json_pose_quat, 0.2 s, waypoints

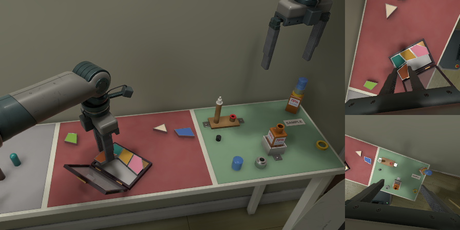R 599 -433 1050, 0 0 -100, -6 -100 0, 128. L 662 95 825, 0 0 -100, -97 -22 0, 37. Camera 85 150 1489, 67 -31 -68, -40 -92 2
{"right": {"position": [0.599, -0.433, 1.050], "rotation": [0.002, -1.000, 0.031, 0.001], "gripper": 0.128}, "left": {"position": [0.662, 0.095, 0.825], "rotation": [0.002, -0.783, 0.623, 0.002], "gripper": 0.037}}

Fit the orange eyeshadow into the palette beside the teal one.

{"right": {"position": [0.598, -0.433, 1.050]}, "left": {"position": [0.662, 0.095, 0.821], "gripper": 0.033}}
